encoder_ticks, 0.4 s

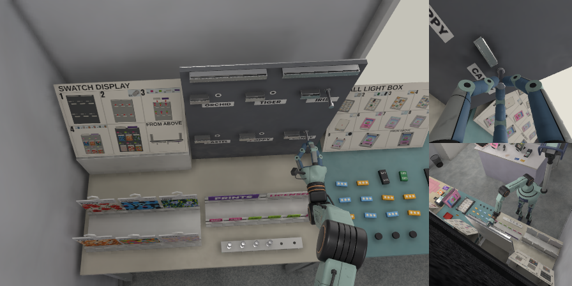R joints 19 64 90 -20 -70 69, 728 -172 218, 100 0 -1, 1 -87 50, 9, tips 0 -11 145, 11 7 145, -11 6 145. Torso joints 309. Base. Camera 207 200 1425, 41 -2 -91, -5 -100 0
2261,2776,3075,1821,1248,2832,9,0,-11,145,11,7,145,-11,6,145,309,0,0,2048

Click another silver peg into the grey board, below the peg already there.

2262,2774,3080,1821,1244,2830,16,0,10,131,-16,-9,123,16,-10,123,309,0,0,2048
